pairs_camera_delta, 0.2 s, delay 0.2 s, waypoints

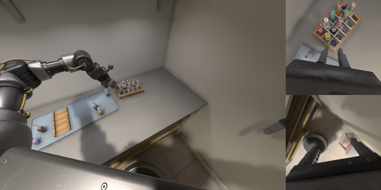R 565 154 378, 0 67 74, 98 13 -12, 110. L -202 -58 711, 28 35 89, 77 48 -43, 30. Base. Head 10 48. Camera 612, 0 -67 -74

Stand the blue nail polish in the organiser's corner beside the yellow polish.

R: rotation rx=+0.0 ry=+0.1 rz=-0.1 | L: position x=-85 y=+55 z=-35 rotation rx=-0.4 ry=+0.3 rz=+0.2 | base forward=+1 left=+0 turn_left=+0.0
